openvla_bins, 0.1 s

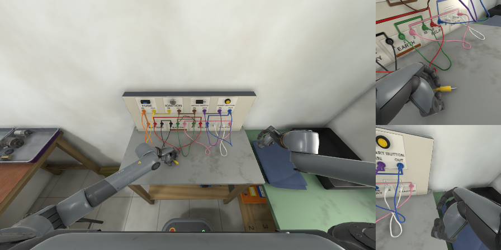R 353 85 628, -36 52 78, 56 -54 62, 10, tips 18 28 108, 26 66 109, 6 44 75, -13 40 67. L -82 216 744, 33 80 50, -35 60 -72, 3, tips 18 -32 107, 25 -59 107, 6 -44 74, -13 -40 65. Base. Head 0 49. Camera 699, 0 -66 -75

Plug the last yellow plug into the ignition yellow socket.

128 128 128 128 128 128 28 128 128 128 128 128 128 128 128 128 128 128 128 128 128 128 128 128 128 10 128 126 128 128 129 128 128 128 128 128 128 128 128 128 128 128 128
